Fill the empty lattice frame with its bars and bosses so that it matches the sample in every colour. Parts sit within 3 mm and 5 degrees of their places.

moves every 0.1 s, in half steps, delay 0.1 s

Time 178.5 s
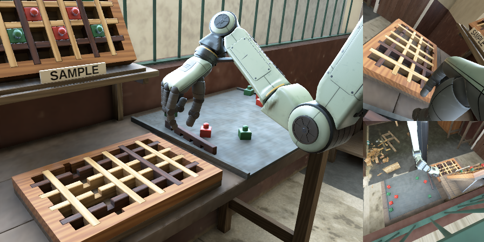C522 R505578446496600499414496448014t519532649i521580650m508552589r486548580e572559401

R518526555503498495500
R508528531500496492500
R503518514500496494500
hold
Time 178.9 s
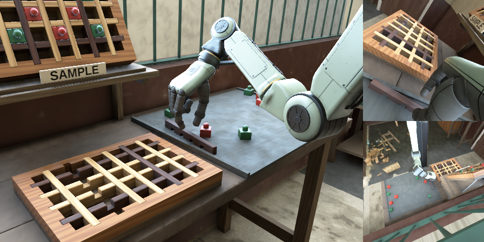C522 R508583454500600499415499447014t519532649i521580650m508552589r486548580e571556406

hold
hold
R498516499t500502500i499501500
R498530499502500500500t500505500i500497501
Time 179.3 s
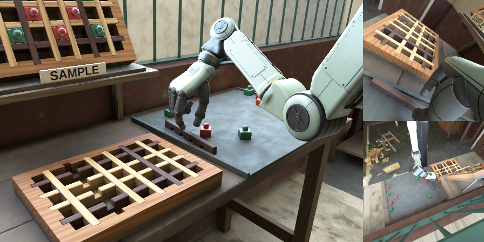C522 R508584454500600500416500447014t519533649i521580650m508552589r486548580e571557405

R500528500
R500518500t500504500i500496500
R500508500t500504500i500494500
Rt500504500i501494500
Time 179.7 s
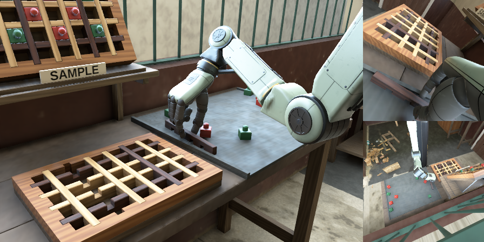C522 R508589454500600500416500446007t520538649i521576650m508552589r486548580e572557404

Rt500504500i501494500
Rt500504500i501494500
Rt500502500i500498500
Rt500503499i500496499r500500499
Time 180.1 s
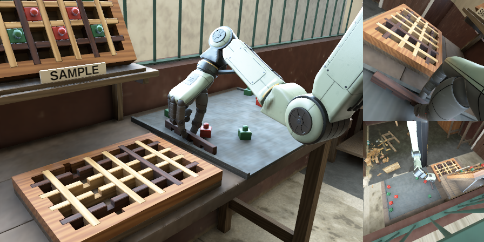C522 R508588454500600500416500446001t520541649i521571651m508552589r486548580e572557404

R500498500t501506498i501493497m500500496r500500496
R500490500
R500468500500502502500t500508498i501492498m500500496r500500496
R500450494501504506500m500500496r500500497
